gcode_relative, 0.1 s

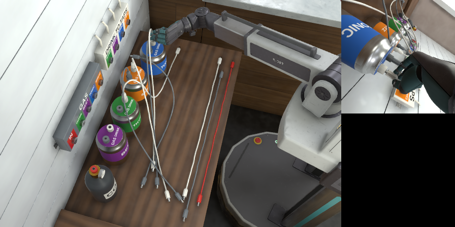R 785 10 989, 94 29 -17, -30 95 -1, 6, tips 13 34 122, 23 58 122, 2 51 123, -9 30 75, -17 31 66. Base. Camera 168 864 2155, 26 -42 -87, -85 -53 0

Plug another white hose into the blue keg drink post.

G91 G1 X0.0 Y0.0 Z0.0 A0.0 B0.0 C0.0 S0.0
M100 (little) -0.7 -0.3 -1.0
